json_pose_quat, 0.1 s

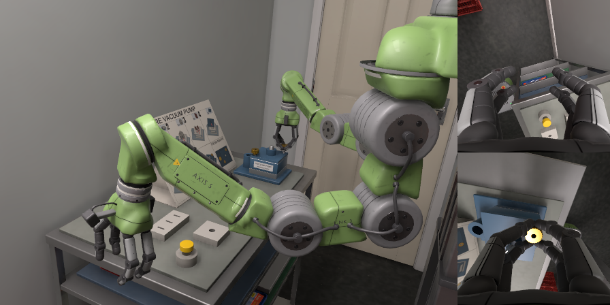R 476 -512 132, -1 0 -100, -98 -18 0, 0, tips 20 -5 146, 18 9 146, -18 7 146, -18 -7 146. L 493 423 176, 18 10 -98, 95 -28 14, 59, tips 18 38 147, 18 -38 147, -18 -38 147, -18 38 147. Base. Camera 61 878 644, 40 -84 -36, -89 -45 5
{"right": {"position": [0.476, -0.512, 0.132], "rotation": [0.000, 0.768, -0.641, -0.004], "gripper": 0.000, "thumb": [0.020, -0.005, 0.146], "index": [0.018, 0.009, 0.146], "middle": [-0.018, 0.007, 0.146], "ring": [-0.018, -0.007, 0.146]}, "left": {"position": [0.493, 0.423, 0.176], "rotation": [0.013, 0.794, 0.599, 0.102], "gripper": 0.059, "thumb": [0.018, 0.038, 0.147], "index": [0.018, -0.038, 0.147], "middle": [-0.018, -0.038, 0.147], "ring": [-0.018, 0.038, 0.147]}, "base": [0.000, 0.000, 0.000]}

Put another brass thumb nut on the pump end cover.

{"right": {"position": [0.476, -0.512, 0.130], "thumb": [0.018, 0.003, 0.142], "index": [0.018, -0.004, 0.141], "middle": [-0.018, -0.005, 0.141], "ring": [-0.018, 0.005, 0.141]}, "left": {"rotation": [0.014, 0.794, 0.599, 0.102], "gripper": 0.060}}
